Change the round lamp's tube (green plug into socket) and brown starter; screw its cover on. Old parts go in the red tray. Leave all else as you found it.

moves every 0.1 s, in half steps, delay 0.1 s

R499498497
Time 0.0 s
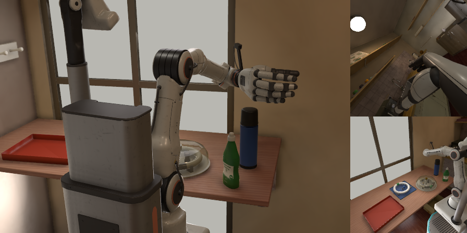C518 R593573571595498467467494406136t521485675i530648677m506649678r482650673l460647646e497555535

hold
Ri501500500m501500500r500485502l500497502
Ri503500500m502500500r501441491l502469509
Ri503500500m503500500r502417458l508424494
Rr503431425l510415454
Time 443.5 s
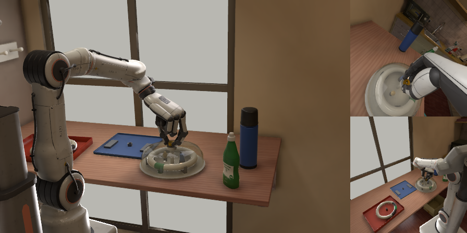C518 R493638602501600501587500450014t522544676i534579678m509581677r485561580l469560572e413552526

R502500496498568499500m499491497
R502498496497568501500
R502498496497566501500
R502500496499560502500
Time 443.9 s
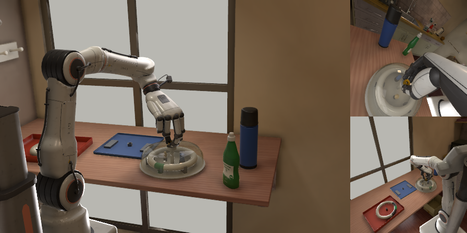C518 R493638602502600501552500414014t521544676i534579678m509581678r485561580l469560572e422555540

R501500498499538502500
hold
hold
hold
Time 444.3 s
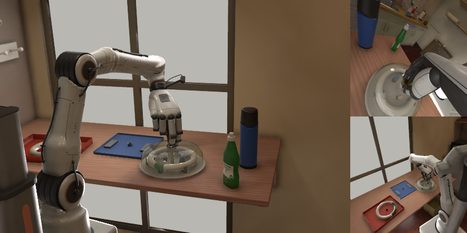C518 R493638602501600500531500405014t521544676i534579678m508581678r485561580l469560572e425557544

Rt502521494m500492496
Rt501510497i499495498m500496498
Rt500499500i500501500m499500500
R497498501500498500500m500501500
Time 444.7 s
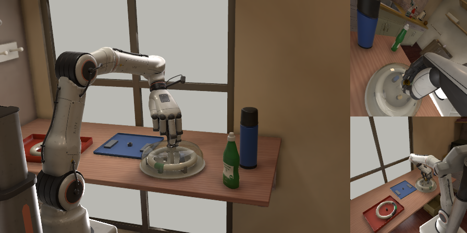C518 R493638602501600500531500405016t521543676i534579678m508581678r485561580l469560572e425557544

R497498503500490500500t500499500i500502500m500502500
R497498501500458500500t500498500i500502500m500502500
R498500499502422501500t500497500i500502500m500503500
R496498498502404501500t500494500i500512499m500512500r500500504l500500503
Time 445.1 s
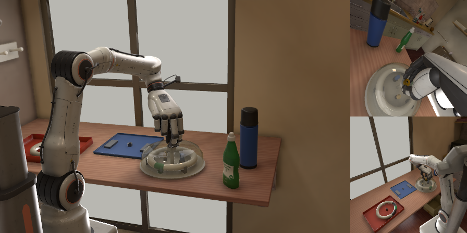C518 R493638602500600500559500419021t521541676i534583678m508583678r485561580l469560572e420554537

R499498497502402501500t501497500i500513499m501514500r500499506l501497507
R499500497503400499500t501500500i499509500m501512500r501495507l502495506
R497500497503402499500t501502500i500502501m501502500r500497507l501497506
R497498497503406499500t500502500i500498500m500497500r500501505l500501504
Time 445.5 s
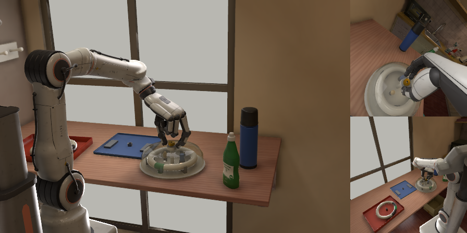C518 R493638602500600499598500480036t521539676i534595678m509597678r486557588l470555579e408551517

R499498497503414499500i500498500r500501505l500501504
R499498497504426502500
R498498499504442502500
R500496500504450500500r500499501l501499501
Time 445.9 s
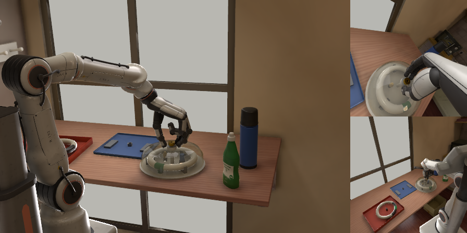C518 R492638602500600499594501535032t521540676i534593678m509594678r486558593l469556583e400552507

R501498498503452499500r500499501l501499501
R501498498502454501500
R501498498504456502500
R501498498504456502500
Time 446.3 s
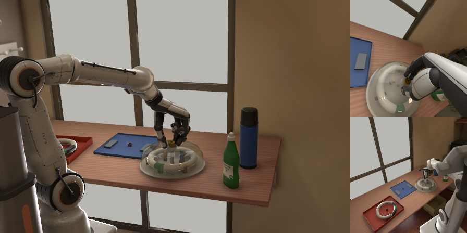C518 R492638602500600499576500565032t521540676i534593678m509594678r486557593l470555584e397553507

R501498498502458501500
R502498501502458501500
R500498500502454501500
R500498500503452503500
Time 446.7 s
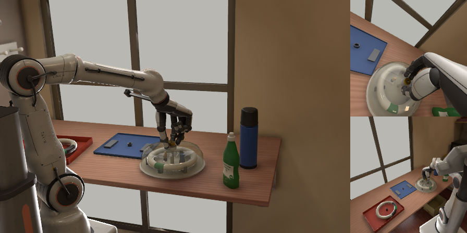C518 R492638602501600499550500586032t521540676i534593678m509594678r486557594l470555584e398552510

R502498501503450503500
R502498501501450503500
R500498500501444503500
R500498500501436503500
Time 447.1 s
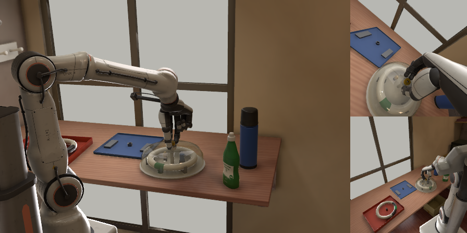C518 R493638602501600500513500599032t521540676i534593678m509594678r486557594l470555584e406551516

R502498501501430503500
R502498501500422504500
R503498499500414504500
R503498499498406504500
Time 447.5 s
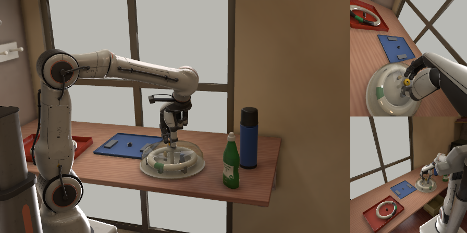C518 R493638602502600501457500590032t521540676i534593678m509594678r486557594l470555584e422552525

R502498501498404504500
R501500503498430504500
R500500500498470506500
hold
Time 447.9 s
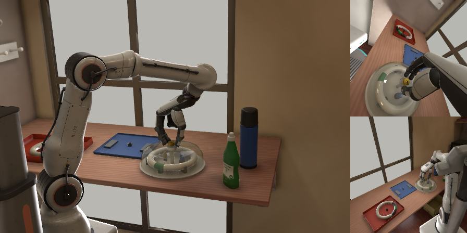C518 R493638602501600501419500558032t521540676i534593678m509594678r486557594l470555584e435556534

hold
Ri500499500
Rt500504500i500495500m500496500
hold
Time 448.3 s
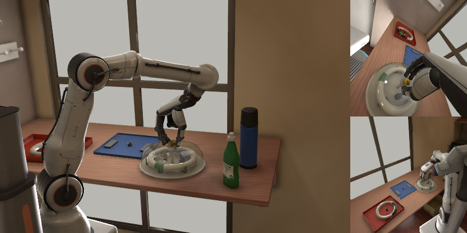C518 R493638602500600500419500559030t521540676i534591678m509593678r486557594l470555584e436557534

Rt500504500i500495500m500496500
Rt500504500i500495500m500496500
Rt500504500i500495500m500496500
Rt500499500i500495500m500496500
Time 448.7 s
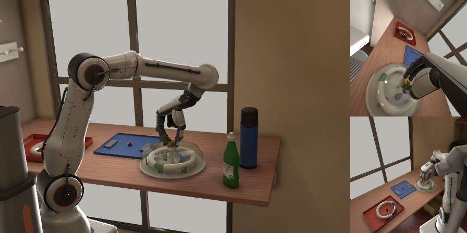C518 R493638602500600500419500559020t521545677i534585678m509587678r486557594l470555584e436557534

Ri500499500m500496500
Rm500495500
Rt500506499i499496499m500499499
Rt501512497i499493498m500497498r500500497l500501497
Rt501518495i498491497m500494496r500500496l501500496
Rt501516496r500500496l501501496
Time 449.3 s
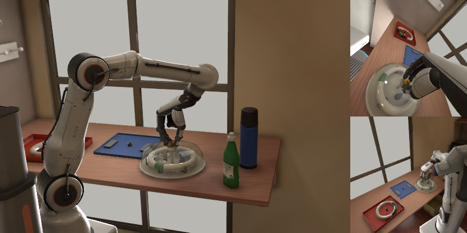C518 R493638602500600500419500559017t521545676i534583678m509585677r486557592l470556583e436557534

Ri498491497r500500496l501501496
Rr500500496
Rr500501496l500501497
Rr500501496l500501497
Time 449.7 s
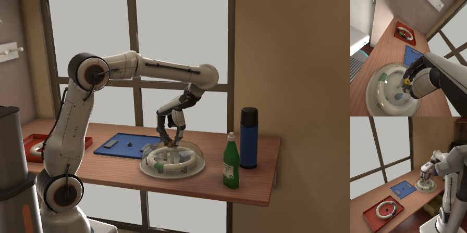C518 R493638602500600500419500559016t521546676i534583678m509584677r486557587l470557578e436557534

hold
R498498499501520498500m499494498r499501496l500501497
R498500499501548498500
R498500499500562500500r499501497l500501498
